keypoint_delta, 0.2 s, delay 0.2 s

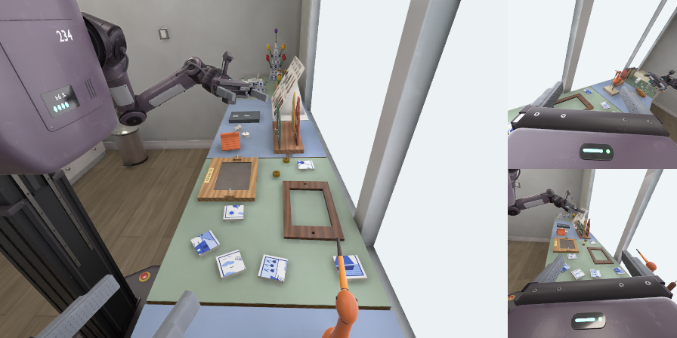R -123 233 128, 37 7 93, 90 -29 -34, 110. L -22 193 679, 61 7 -79, -76 -24 -61, 110. Base. Camera 482, -2 54 84, 100 4 0

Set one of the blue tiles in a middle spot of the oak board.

R500500500 L529510487486527514443504443 B500500500
